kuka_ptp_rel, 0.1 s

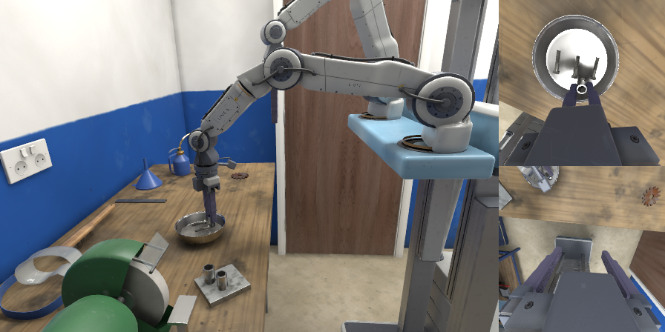R joints -16 12 114 0 54 15, 628 -89 1220, 0 0 -100, 0 -100 0, 80. L joints -12 71 63 0 46 52, 823 65 947, 0 0 -100, 64 -76 0, 19. Torso joints 893. Camera 602 857 1379, 11 -94 -32, -99 -10 -5

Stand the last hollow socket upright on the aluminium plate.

R: PTP_REL {A1 -0.01, A2 -0.05, A3 0.05, A4 0.00, A5 -0.01, A6 0.01}
L: PTP_REL {A1 0.06, A2 -1.88, A3 1.14, A4 -0.01, A5 0.73, A6 -0.05}
L: GRIP(0.0)
